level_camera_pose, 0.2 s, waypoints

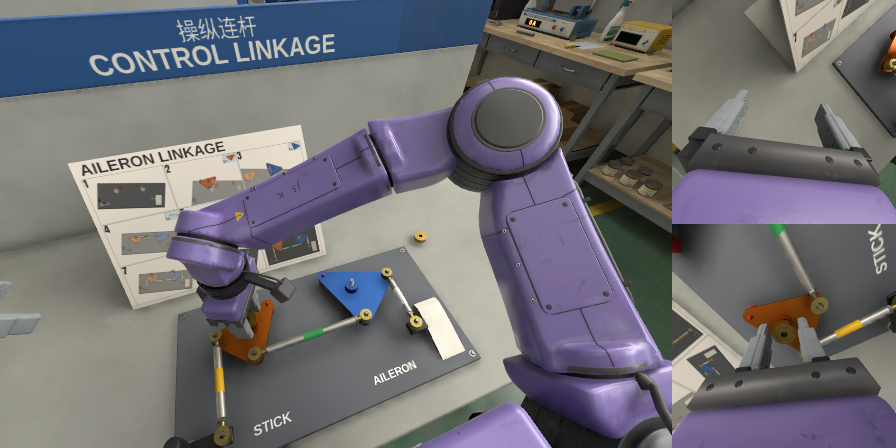R -155 469 223, 0 100 0, -6 0 -100, 39. L -497 393 207, 28 85 45, 85 0 -53, 94. Base. Head -20 46. Camera 542, 0 72 70, 100 0 0
R461617306500600500494500400039 L376598302528585545585500447094 B500500500 E500500

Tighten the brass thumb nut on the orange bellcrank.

R461618306500600500545500411040
